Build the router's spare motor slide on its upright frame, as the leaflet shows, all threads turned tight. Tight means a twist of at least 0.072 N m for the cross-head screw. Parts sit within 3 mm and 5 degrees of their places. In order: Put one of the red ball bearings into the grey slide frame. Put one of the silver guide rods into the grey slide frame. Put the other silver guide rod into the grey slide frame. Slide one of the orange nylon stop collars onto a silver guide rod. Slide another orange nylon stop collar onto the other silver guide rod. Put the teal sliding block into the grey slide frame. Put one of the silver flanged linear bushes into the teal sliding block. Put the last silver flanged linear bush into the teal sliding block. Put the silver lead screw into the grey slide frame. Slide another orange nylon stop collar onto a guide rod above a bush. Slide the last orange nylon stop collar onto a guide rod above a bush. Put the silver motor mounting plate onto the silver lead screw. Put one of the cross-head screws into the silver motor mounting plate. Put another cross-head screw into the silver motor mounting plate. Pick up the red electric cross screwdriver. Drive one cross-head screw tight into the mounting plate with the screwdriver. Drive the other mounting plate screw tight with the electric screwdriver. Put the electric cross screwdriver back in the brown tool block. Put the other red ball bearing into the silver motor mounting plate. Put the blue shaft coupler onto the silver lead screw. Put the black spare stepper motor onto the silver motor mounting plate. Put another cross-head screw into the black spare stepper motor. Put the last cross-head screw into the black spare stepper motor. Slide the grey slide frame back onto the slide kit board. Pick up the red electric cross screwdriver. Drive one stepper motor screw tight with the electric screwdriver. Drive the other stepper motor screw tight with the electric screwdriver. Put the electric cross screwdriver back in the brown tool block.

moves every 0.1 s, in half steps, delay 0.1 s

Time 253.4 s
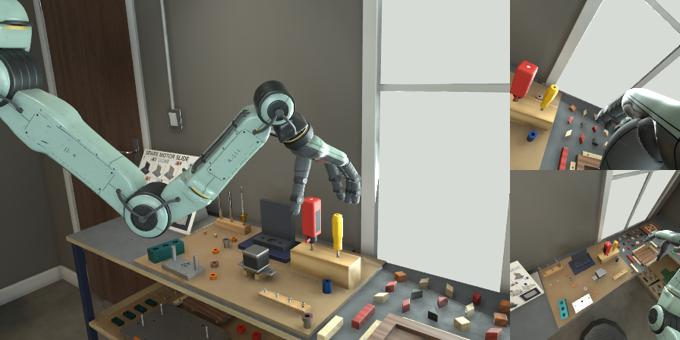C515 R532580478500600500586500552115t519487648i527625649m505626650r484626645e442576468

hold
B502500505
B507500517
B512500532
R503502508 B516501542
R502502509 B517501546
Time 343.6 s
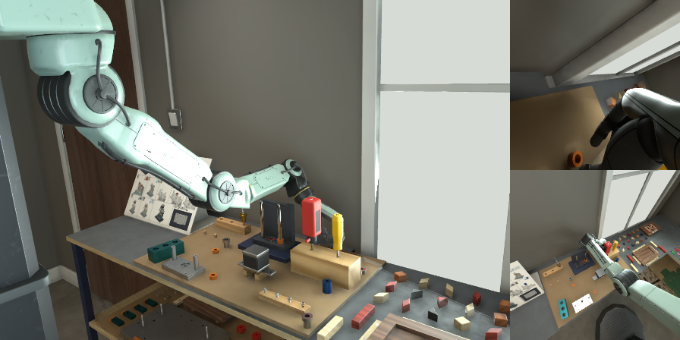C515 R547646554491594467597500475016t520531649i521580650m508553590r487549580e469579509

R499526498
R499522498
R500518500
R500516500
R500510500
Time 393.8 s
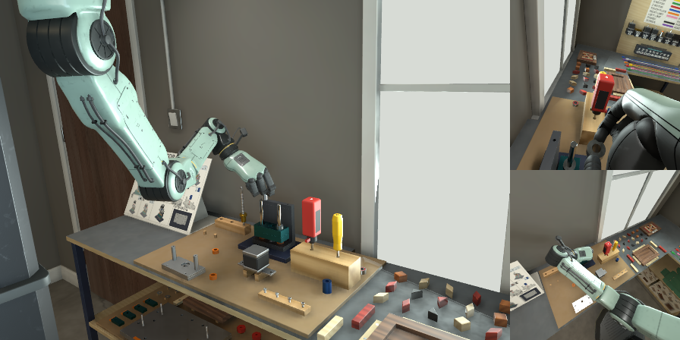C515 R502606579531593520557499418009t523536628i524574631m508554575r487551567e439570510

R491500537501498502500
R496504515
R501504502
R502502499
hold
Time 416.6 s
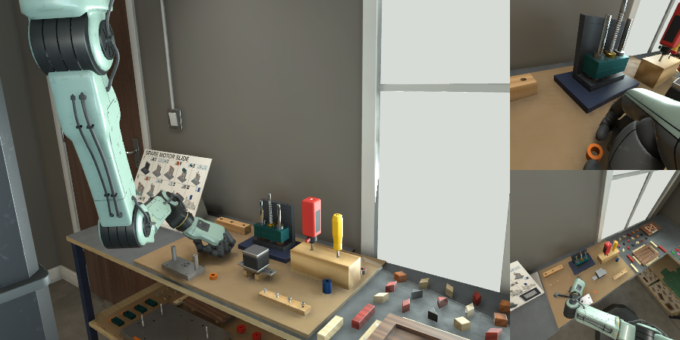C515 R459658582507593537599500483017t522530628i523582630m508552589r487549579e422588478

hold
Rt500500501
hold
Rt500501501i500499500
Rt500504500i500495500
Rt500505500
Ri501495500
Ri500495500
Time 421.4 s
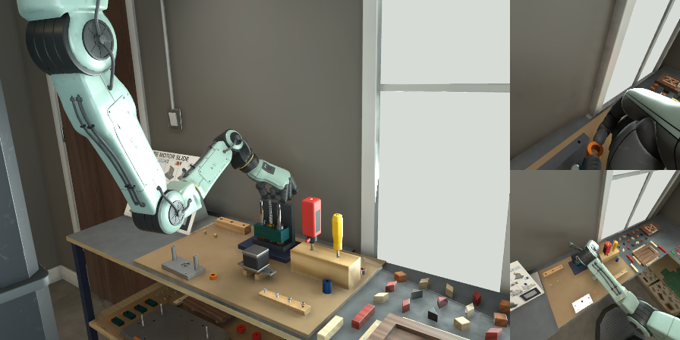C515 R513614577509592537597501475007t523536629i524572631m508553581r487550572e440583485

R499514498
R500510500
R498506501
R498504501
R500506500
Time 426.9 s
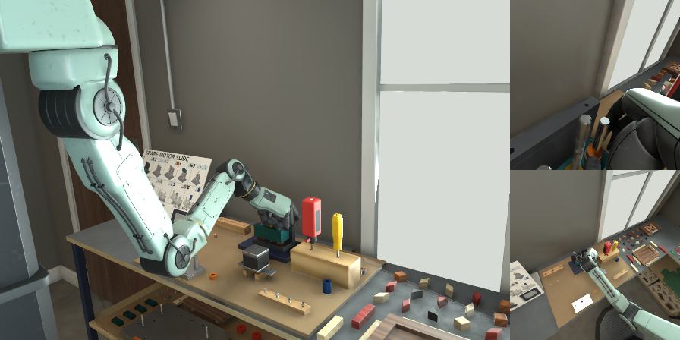C515 R513634577508592538597502474012t523534629i523579630m508552590r487549580e441612487

Re506532515
Re506532515
Re505528514
Re506522511
Re504516509
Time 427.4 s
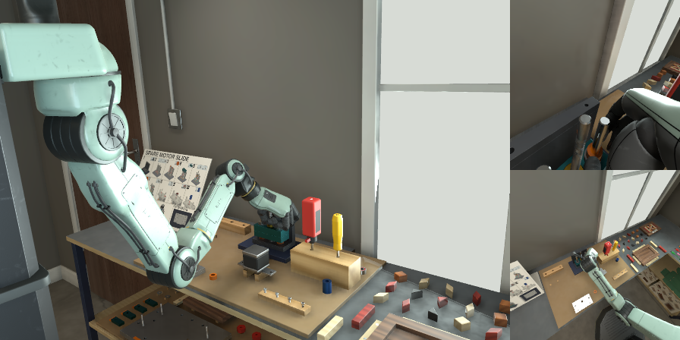C515 R513634577508592538597502475012t523534629i523579630m508552590r487549580e443622491

R500502500e503514508
Re502510506
hold
hold
hold
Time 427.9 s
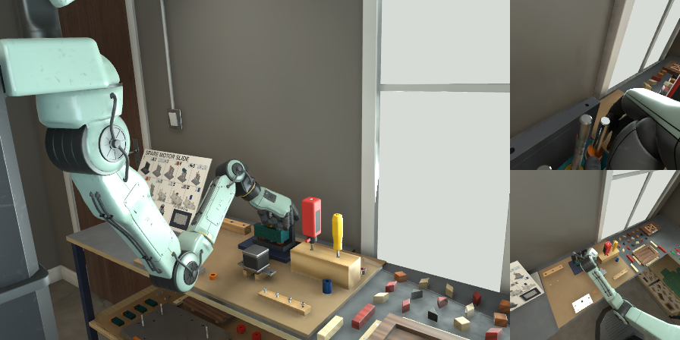C515 R513634577508592538597502475012t523534629i523579630m508552590r487549580e444624492

hold
R500496500t500497500i500503500
R498488497t500496500
R486476485500496500500
R471468469500492500500
R449472453500488500500
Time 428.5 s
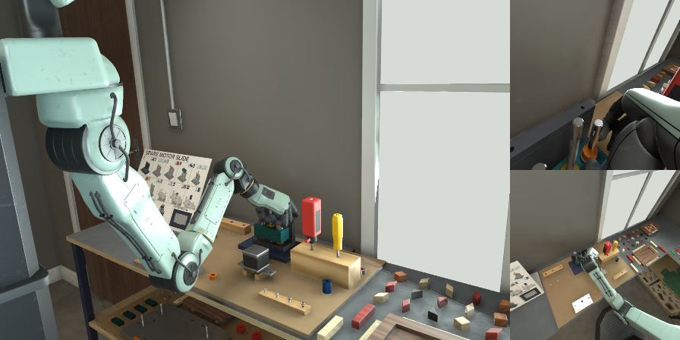C515 R510629574507592539597502477017t523531629i523581630m508552590r487549580e443625490

R429478443499486498500
R420482441497484500500
R418486442498484501500
R418500442498482501500
R419514443498482501500
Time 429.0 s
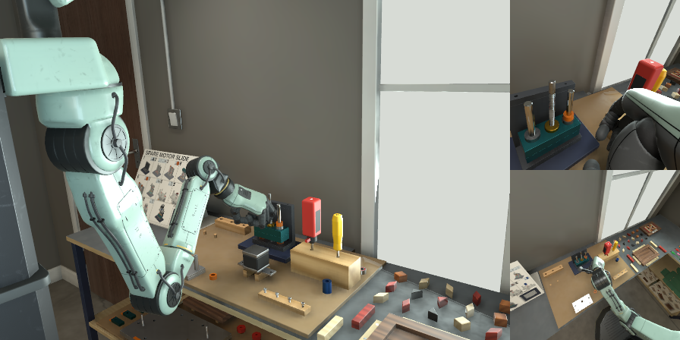C515 R488625558502592539600501492017t523531629i523581630m508552590r487549580e432632475

R422532447498482501500
R426546448497482500500
R430556450498482501500
R432560454498484501500
R441566459500484500500
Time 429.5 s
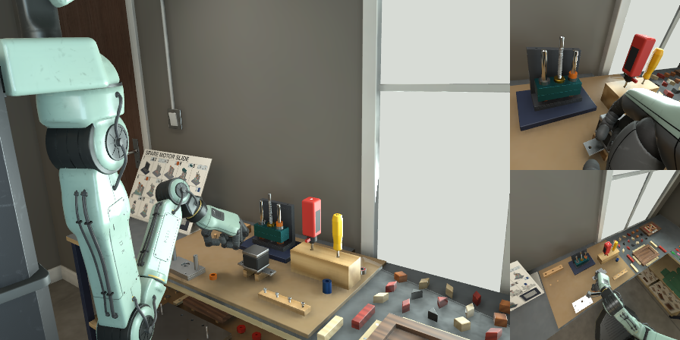C515 R468638544497593537600500508017t523531629i523581630m508552590r487549580e421637448

R455566467500484500500
R475556481500488503500
R494538495500492503500
R500520500
hold
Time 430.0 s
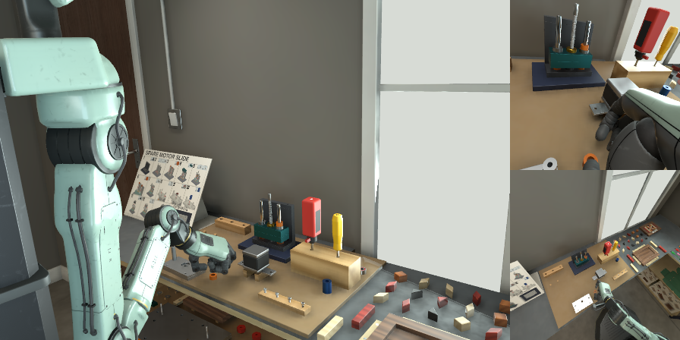C515 R461650539493593537598500518017t523530629i523581630m508552590r487549580e418636433

hold
hold
R500514500
R500526503
R498526501
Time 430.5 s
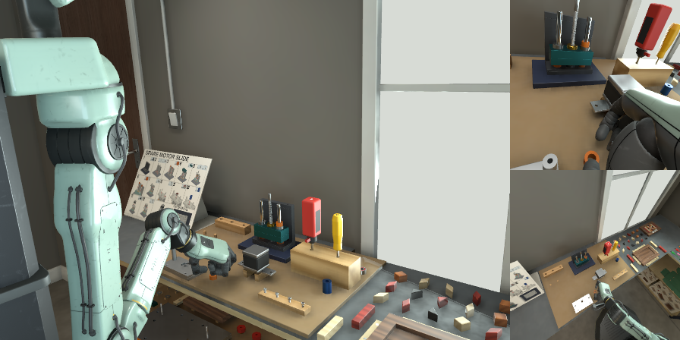C515 R461653539493593537598501518017t523530629i523581630m508552590r487549580e417635432

R500522500
R502518499502500499500
R500516500
R500510500
hold
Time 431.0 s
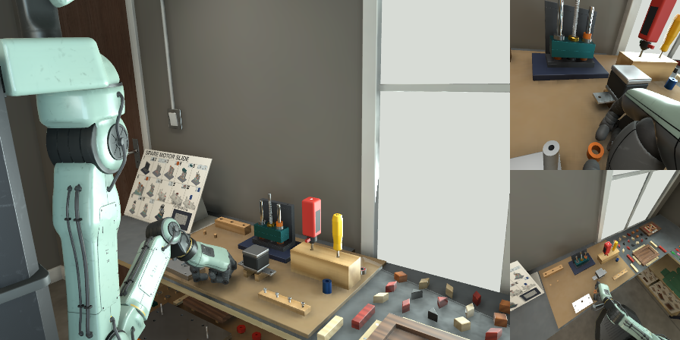C515 R461658539493593537598500518017t523531629i523581630m508552590r487549580e417635429

Rt499500500i499501500
hold
Rt499502500i500499500
Rt499505500i500495500
hold
Ri501495500
Ri501495500
Rt500502500i501495500
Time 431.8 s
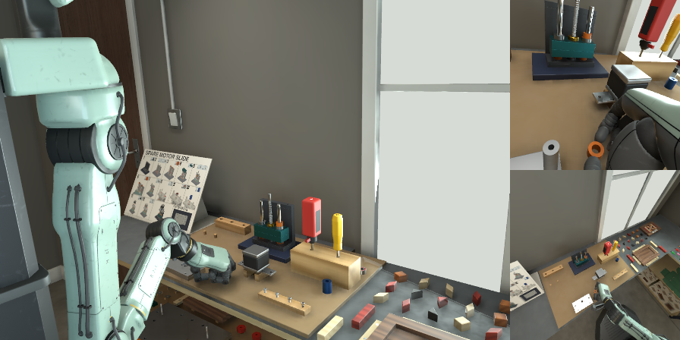C515 R461658539493593537598500518010t522535628i523577630m508552590r487549580e417635429

Rt500503500i500495500
Rt500499500i499500500
Rt500501499i500498498m500500498r500500498
Rt500503499i501497498m500499496r500500496
Rt500502499
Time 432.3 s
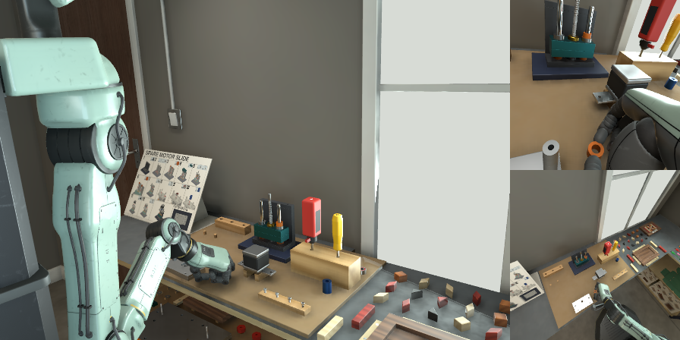C515 R461658539493593537598500518007t523536628i524573630m508552588r487549578e417635429

Rt500502500m500500496r500500496
Rm500500496r500500497
Rt499500500i500498500r500501497
Rt500501500m500501498
Ri500497499m500501498
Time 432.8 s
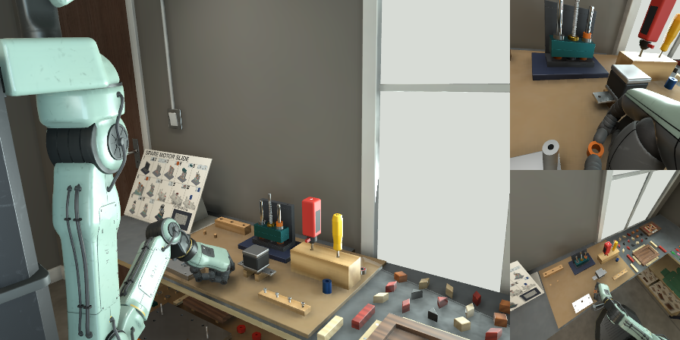C515 R461658539493593537598500518006t523536628i524573630m508552582r487549573e417635429

R500496500
R500488500500502500500r500500499
R498466501500510500500i500498499
R498448501500518500500m500500501r499500500
R502442506500522500500r500500501
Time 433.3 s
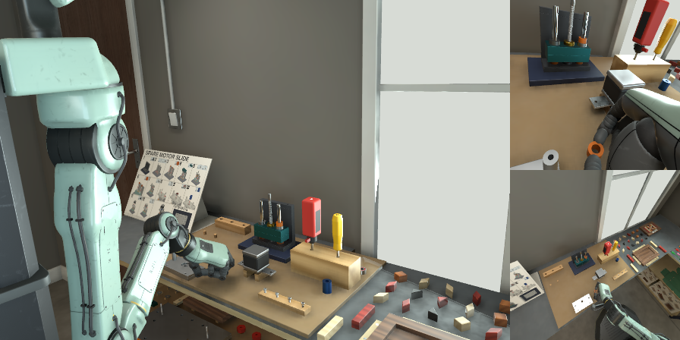C515 R461653539495592538599500513007t523536629i524573631m508553581r487550572e418635431

R504448509500524500500
R504460509498520501500i501497499m500500499
R502472506498512501500t500502499r500501499
R500486503500506500500i501496498m500501497r500501498
Rt500501499i500498499m500501498
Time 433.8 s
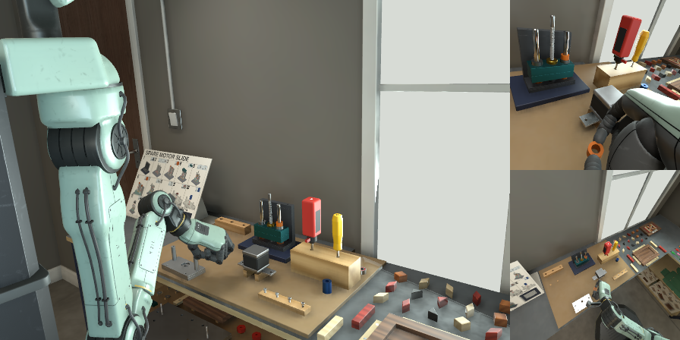C515 R462642541501592538600500496007t523537628i524573631m508553581r487550572e421637444

Rm500500501
R501500502r500499501
Rr500499502
Rm500500501
hold
Re500488493
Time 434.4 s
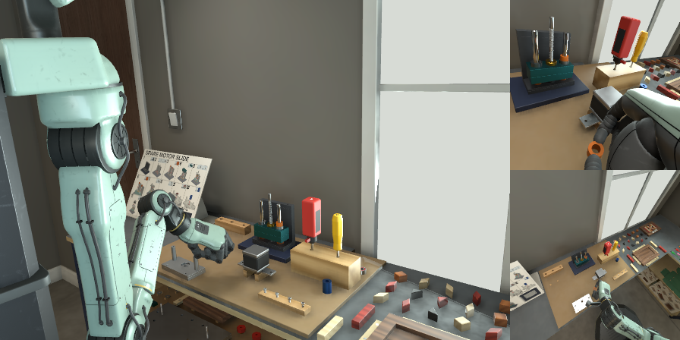C515 R462641541502592538600500495007t523537628i524573630m508553581r487550572e421637445

R500502500e499478488
Re498474484
Re498472484
Re497466482
Re498462481
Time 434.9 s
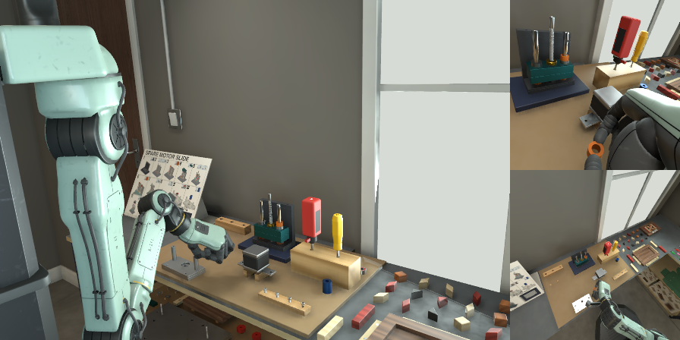C515 R462642541502592538600500495007t523537628i524573630m508553581r487550572e420629441

Re498460481
Re497460482
Re498460484
Re498460484
Re498458487
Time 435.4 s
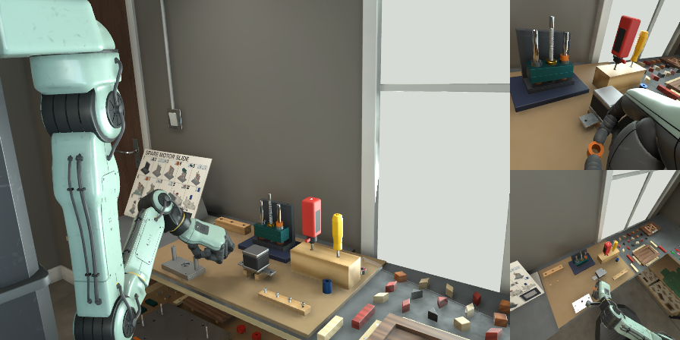C515 R462642541502593538600500495007t523537628i524573630m508553581r487550572e420618436

R500500500500500500500e499458488
Re499458488
Re499458488
Re500458490
R502498499e498458491
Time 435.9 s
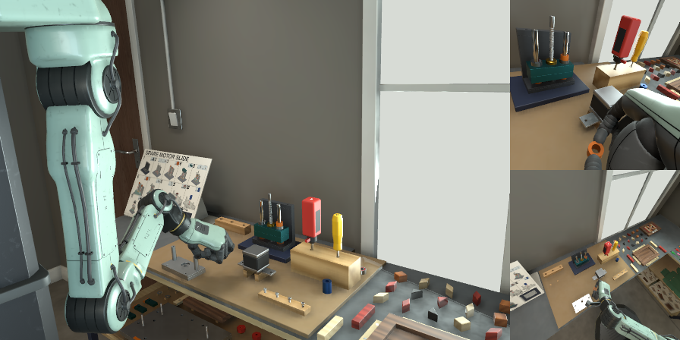C515 R462642541502593538600500495007t523537628i524573630m508553581r487550573e419607433

Re500462493
Re499470496
Re500478497
R499498498e500484497
Re500490500
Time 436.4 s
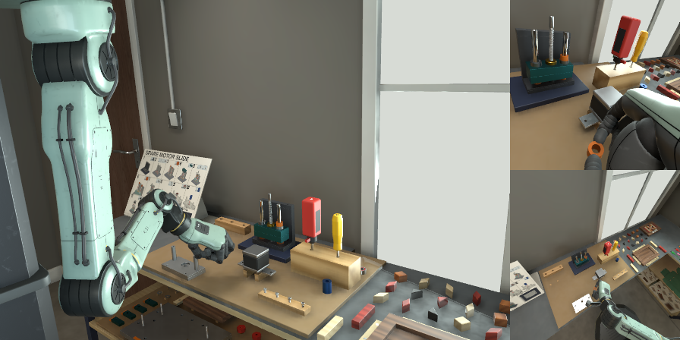C515 R462642541502593538600500495007t523537628i524573630m508553581r487550573e419599432

hold
hold
R502496503500502500500
R513476520500516500500
R527458539500530500500
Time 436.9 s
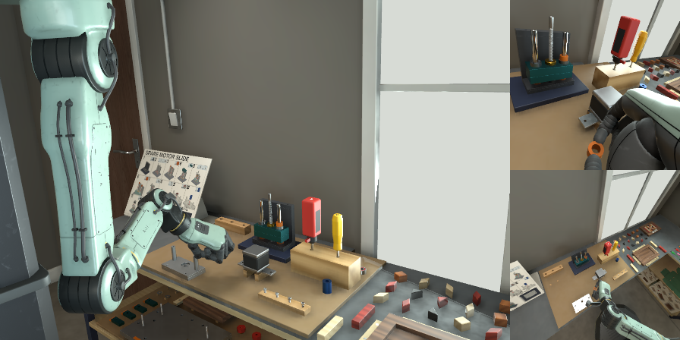C515 R463641541502593538600500495007t523537628i524573630m508553581r487550573e419599432

R537454552500536500500
R542458559497538500500t499501500
R544458562497538500500i500497499
R544458562500538500500i501496498m500500499r500501499
R543458560500538500500t500502499m500500498r500501498
